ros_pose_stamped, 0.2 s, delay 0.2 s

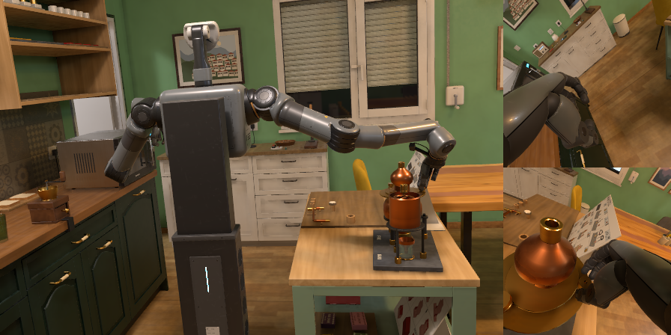R 179 -757 1006, 7 26 -96, 97 -24 1, 28, tips 17 24 124, 26 70 125, 6 69 125, -13 41 60. L 521 351 1168, 0 0 -100, -100 9 0, 17, tips 17 -23 108, 26 -69 109, 6 -44 75, -13 -40 67. Base. Camera -1575 -388 1464, 97 14 -20, 13 -99 -8
right_pose: {position: {x: 0.1787, y: -0.7568, z: 1.0062}, orientation: {x: -0.781, y: -0.610, z: -0.109, w: 0.079}}
right_gripper: {position: 0.0283}
right_thumb: {thumb_x: 0.0169, thumb_y: 0.0244, thumb_z: 0.1238}
right_index: {index_x: 0.0256, index_y: 0.0698, index_z: 0.1252}
right_middle: {middle_x: 0.0056, middle_y: 0.0686, middle_z: 0.1246}
right_ring: {ring_x: -0.0133, ring_y: 0.0411, ring_z: 0.0603}
left_pose: {position: {x: 0.5211, y: 0.3512, z: 1.1675}, orientation: {x: 0.676, y: -0.737, z: -0.001, w: 0.000}}
left_gripper: {position: 0.0168}
left_thumb: {thumb_x: 0.0173, thumb_y: -0.0233, thumb_z: 0.1081}
left_index: {index_x: 0.0260, index_y: -0.0692, index_z: 0.1087}
left_middle: {middle_x: 0.0056, middle_y: -0.0440, middle_z: 0.0747}
left_ring: {ring_x: -0.0131, ring_y: -0.0404, ring_z: 0.0665}
base: {forward: 0.0000, left: 0.0000, turn_left: 0.000}

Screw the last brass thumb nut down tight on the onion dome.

right_pose: {position: {x: 0.1778, y: -0.7561, z: 1.0050}, orientation: {x: -0.560, y: -0.826, z: -0.042, w: 0.057}}
right_gripper: {position: 0.0275}
right_thumb: {thumb_x: 0.0170, thumb_y: 0.0245, thumb_z: 0.1242}
right_index: {index_x: 0.0254, index_y: 0.0693, index_z: 0.1252}
right_middle: {middle_x: 0.0056, middle_y: 0.0692, middle_z: 0.1246}
right_ring: {ring_x: -0.0132, ring_y: 0.0407, ring_z: 0.0663}
left_pose: {position: {x: 0.5211, y: 0.3516, z: 1.1675}, orientation: {x: 0.675, y: -0.738, z: -0.001, w: 0.000}}
left_thumb: {thumb_x: 0.0174, thumb_y: -0.0226, thumb_z: 0.1081}
left_index: {index_x: 0.0260, index_y: -0.0687, index_z: 0.1086}
left_middle: {middle_x: 0.0056, middle_y: -0.0440, middle_z: 0.0748}
left_ring: {ring_x: -0.0133, ring_y: -0.0402, ring_z: 0.0660}
